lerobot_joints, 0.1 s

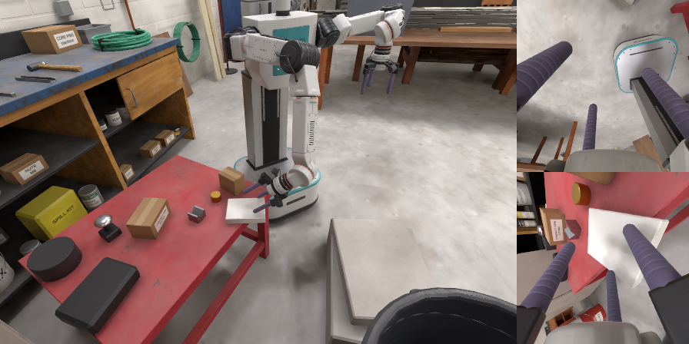R joints 97 -12 -15 80 -5 -67 20, 492 -397 74, -46 -63 -63, -50 77 -40, 83. L joints 147 82 39 141 64 108 -159, 378 302 356, 0 0 -100, 0 -100 0, 116. Torso joints 600. Camera 1197 -711 804, -71 35 -61, 46 89 -4
{"right_j1.pos": 97.3, "right_j2.pos": -12.4, "right_j3.pos": -15.3, "right_j4.pos": 79.5, "right_j5.pos": -5.1, "right_j6.pos": -66.8, "right_j7.pos": 19.9, "right_grip.pos": 72, "left_j1.pos": 147.2, "left_j2.pos": 82.2, "left_j3.pos": 39.4, "left_j4.pos": 141.3, "left_j5.pos": 64.4, "left_j6.pos": 107.8, "left_j7.pos": -158.6, "left_grip.pos": 100, "t1.pos": 600.2}

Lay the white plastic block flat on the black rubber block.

{"right_j1.pos": 91.2, "right_j2.pos": -14.1, "right_j3.pos": -11.7, "right_j4.pos": 68.1, "right_j5.pos": -6.6, "right_j6.pos": -83.0, "right_j7.pos": 28.6, "right_grip.pos": 72, "left_j1.pos": 145.9, "left_j2.pos": 82.3, "left_j3.pos": 40.9, "left_j4.pos": 141.3, "left_j5.pos": 64.3, "left_j6.pos": 108.2, "left_j7.pos": -158.7, "left_grip.pos": 100, "t1.pos": 599.0}
